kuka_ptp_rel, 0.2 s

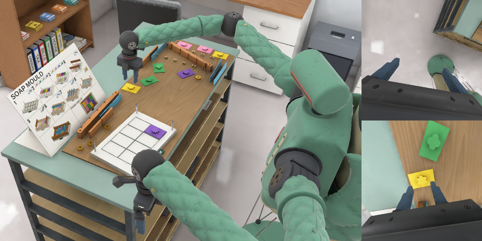R joints 97 44 -96 87 -85 89 -43, 880 -282 72, 0 0 -100, -100 8 0, 44. L joints 24 116 -8 128 119 -88 30, 467 509 263, 0 0 -100, 0 -100 0, 110. Torso joints 515. Base. Camera 202 1159 1289, 20 -70 -68, -95 -32 5

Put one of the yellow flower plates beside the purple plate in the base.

R: PTP_REL {A1 -0.14, A2 0.10, A3 -0.03, A4 0.10, A5 -0.10, A6 -0.13, A7 -0.01}
